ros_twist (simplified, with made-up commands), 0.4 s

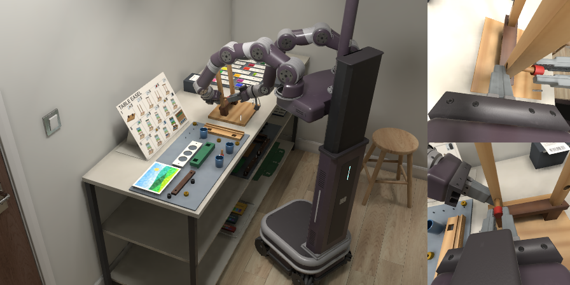R 484 187 926, 76 44 -48, 49 -87 -1, 17. L 538 232 899, 24 -67 -70, -86 -48 17, 0. Base. Camera -1234 1553 2112, 67 -49 -56, -59 -81 0

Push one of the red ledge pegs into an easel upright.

right_twist: {linear: {x: 0.021, y: 0.012, z: -0.004}, angular: {x: 0.00, y: 0.00, z: 0.00}}
right_gripper: {position: 0.000}
left_twist: {linear: {x: -0.003, y: -0.003, z: 0.002}, angular: {x: 0.00, y: 0.00, z: 0.00}}
left_gripper: {position: 0.000}
cmd_vel: {linear: {x: 0.000, y: 0.000}, angular: {z: 0.000}}
